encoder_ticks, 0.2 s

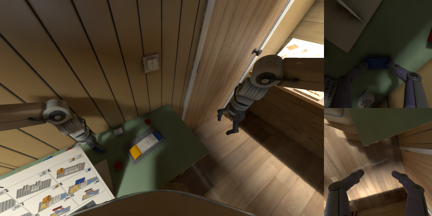R joints 104 41 -115 99 -73 7 139, 400 -317 152, 0 0 -100, 99 15 0, 66, tips 0 -42 146, 0 41 146. L joints 82 52 -113 102 -62 -11 28, 337 363 25, 0 0 -100, 34 94 0, 44, tips 0 29 146, 0 -31 147. Torso joints 556. Base. Head 0 48. Camera 98 0 624, 67 0 -75, 0 -100 0
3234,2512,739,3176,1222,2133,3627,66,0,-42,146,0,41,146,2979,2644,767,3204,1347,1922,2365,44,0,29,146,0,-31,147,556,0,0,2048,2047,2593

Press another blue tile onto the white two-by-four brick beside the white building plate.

3234,2513,739,3177,1222,2133,3627,66,0,-42,146,0,41,146,3005,2655,779,3233,1313,1932,2385,29,0,19,144,0,-16,143,556,0,0,2048,2047,2595
